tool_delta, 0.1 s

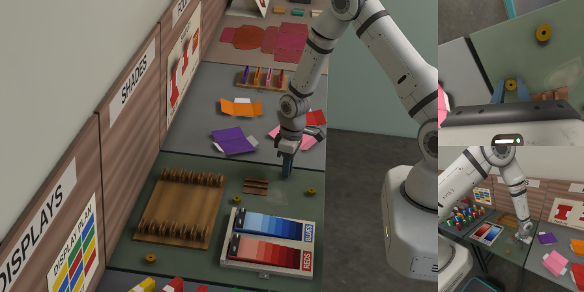R 259 1049 1644, 0 100 0, -36 0 -93, 24. Base. Camera 1067, 3 51 86, 100 -5 0

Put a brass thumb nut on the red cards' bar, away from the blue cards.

R500512489500500494476 B500500500
